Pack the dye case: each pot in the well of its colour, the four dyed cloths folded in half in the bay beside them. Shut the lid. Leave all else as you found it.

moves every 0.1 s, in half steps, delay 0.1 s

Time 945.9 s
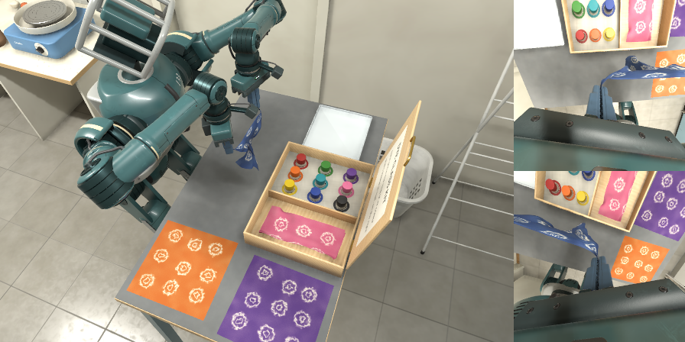C553 R475696420510599502514500401002e419651364 L491696461508600495436501423002e502663535

hold
hold
hold
hold
hold
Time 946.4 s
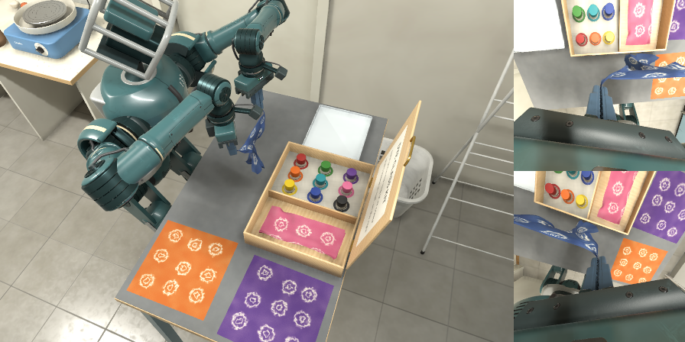C553 R476696420511599501515500401002e422651362 L492696460508599495436501423002e505663533

hold
hold
hold
hold
hold
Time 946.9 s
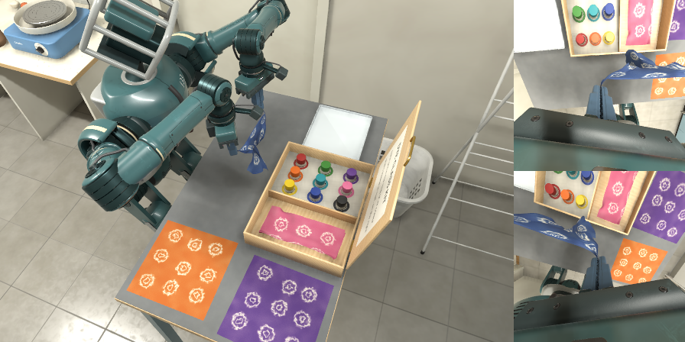C553 R476696420510599501514500401002e422651362 L492696460508600495436501423002e506663533

hold
hold
hold
hold
hold
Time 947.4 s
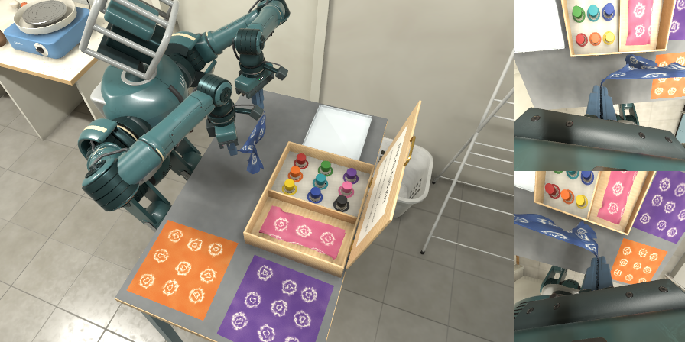C553 R476696420510599501514500401002e422651362 L492696460508600495436501423002e506663533

hold
hold
hold
hold
hold
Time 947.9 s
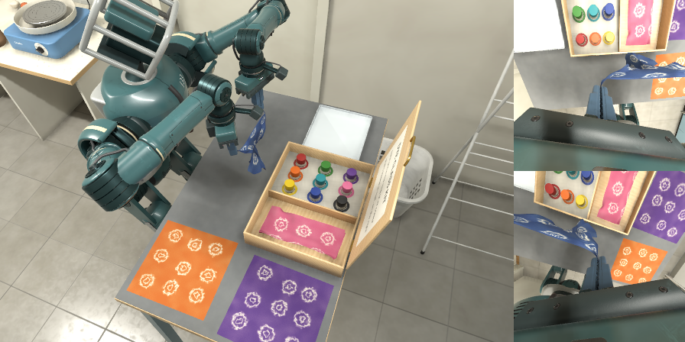C553 R476696420510599501514500401002e422651362 L492696460508600495436501423002e506663533

hold
hold
hold
hold
hold
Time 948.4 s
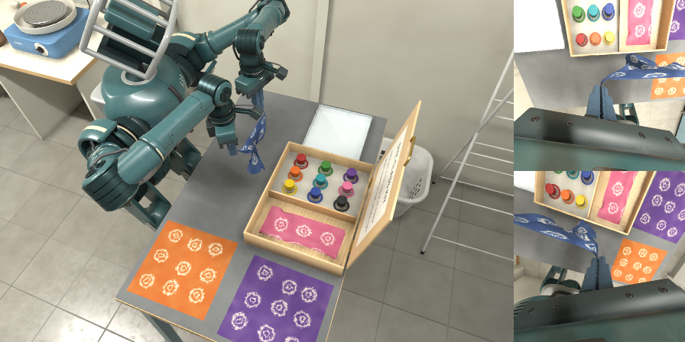C553 R476696420510599501514500401002e422651362 L492696460508600495436501423002e506663533

R503500499 L503500499
R507500498 L507500498
R514502494 L514502496
R521502492 L521502492
R529502488 L528502490
R536500486 L535502488
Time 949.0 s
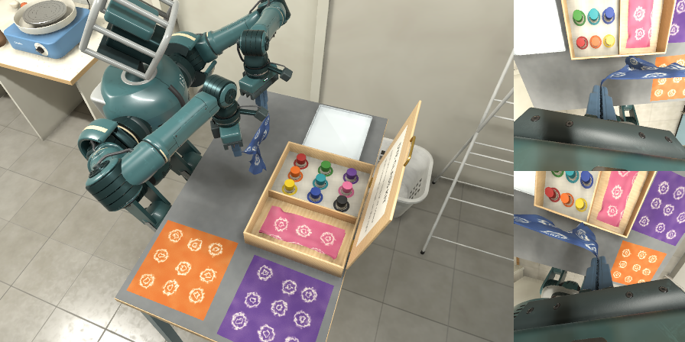C553 R479696419510599502514500401002e423652363 L496696459508600495436501423002e506663533

R543500482 L543502484
R550502480 L550502482
R558504476e525504514 L557502480
R564502476e530502518 L561502479
R566500476e534506519 L562502477
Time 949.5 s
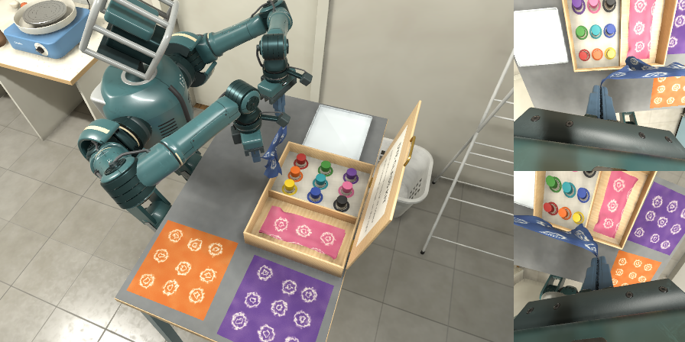C553 R493697413510599502514500401002e429654365 L509696454508600495436501423002e507666529

R567502475e536510519 L564504476
R567504475e535512521 L564504476
R565504474e537512524 L563504478
R562512475e537514524 L561510479497498497500
R557524478 L559520479494496498500
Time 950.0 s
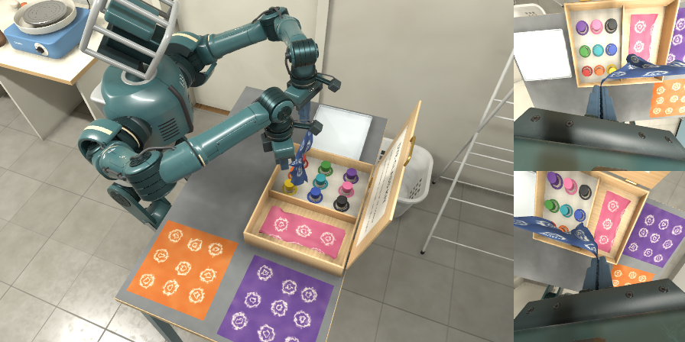C553 R511697407510599502515500401002e439656371 L526697448508600494436501423002e508667522

R540542485 L545536485494496500500
R517556493500498500500 L524550491492496500500
R488558505 L497556501492496500500
R464554514 L474556511492496500500
R449542522 L457546518492494500500
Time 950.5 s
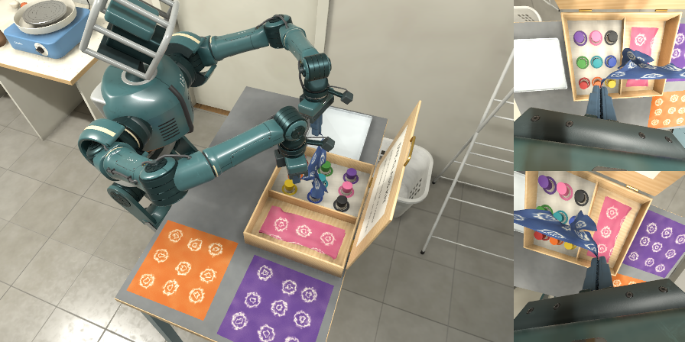C553 R516710405510599502516500401002e444663372 L533709445508599488439496421002e510674521

R442532526500498500500 L449536524493494502500
R440526525e470494476 L444528525492496504500e500510548
R440526525e470492480 L442526524493496502500
R440530525 L440526523493496502500
R442534526500498500500 L442530524493496502500
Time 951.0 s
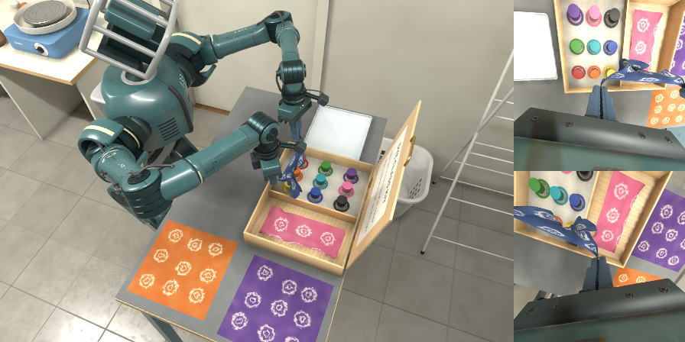C553 R500719412511599501516500401002e437663364 L518718451509598481442490419002e511678535

R447538523 L449536522493496502500
R449544522 L452542521493496502500
R456550520501498503500 L457546518493496502500
R461554519 L461550517491496501500
R464558516e502512494 L466556517491496501500
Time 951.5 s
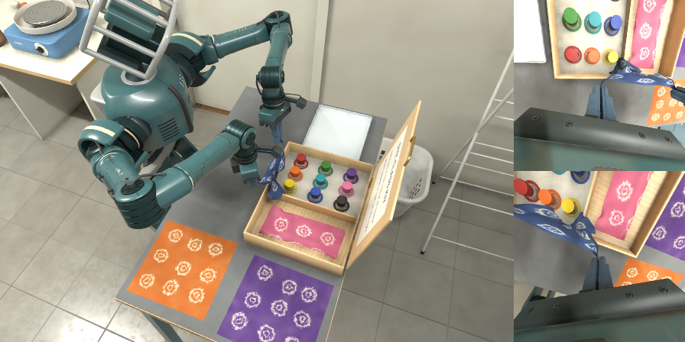C553 R487731417510599502518500402002e433665360 L505729457509596475445483418002e510684544

R466558517500498500500 L469558513493496502500
R471556514 L476556511493496502500
R477554512 L480552511494496500500
R482550509 L482548509496496501500
R485546508500498500500 L487546507496496501500e497520510
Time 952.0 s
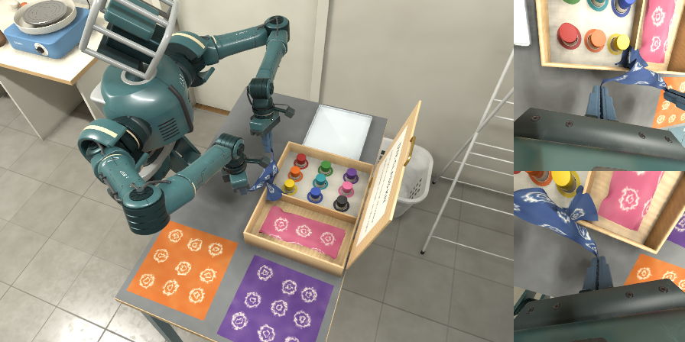C553 R479746421510599502519500402002e435670359 L498744460509595469449477417002e509692551

R490542505 L492542504496498501500e497514510
R492538504e510514503 L493536502496498501500e497516510
R494532505e510510503 L495530503496498501500
R495526503e510510503 L497526503
R497522501 L497522503497498501500
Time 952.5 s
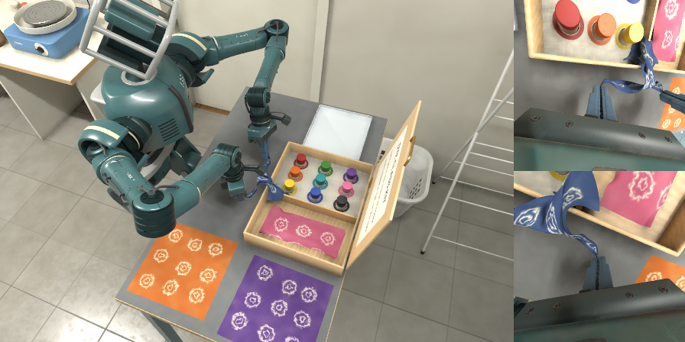C553 R476757422510599502520500402002e438675360 L496754461509593465451474417002e508697553

R497518501 L497516501
R497512501 L500510500
R498506499 L500506500
R500502500 L500504500
hold
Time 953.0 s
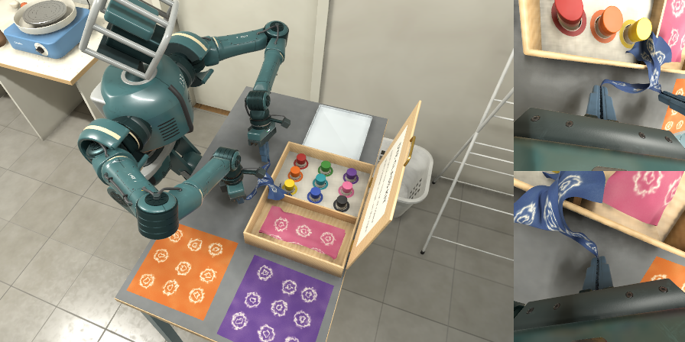C553 R476760423510599502520500402002e439677360 L496757461509593464452473417002e507699554

hold
hold
R500500500500500500514
hold
hold
hold
